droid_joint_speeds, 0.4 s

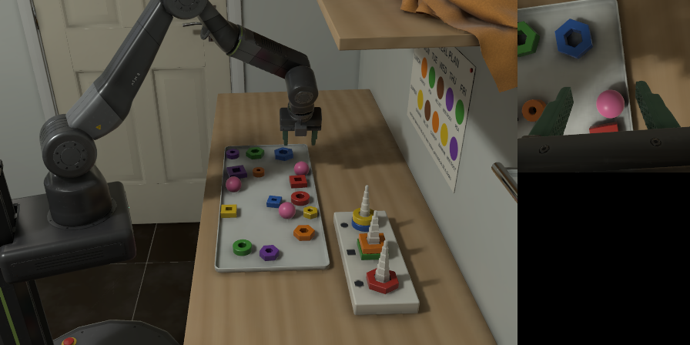R joints -5 51 69 31 53 -83, 670 91 905, 15 43 -89, 95 -33 0, 67. Torso joints 463. Base. Camera 154 -1232 1619, 25 83 -50, 95 -30 -3

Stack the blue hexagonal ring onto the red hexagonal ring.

[-0.34, 0.13, -0.02, 0.04, -0.16, 0.07, 0.39, 0.000, 0.000, 0.000, 0.000]
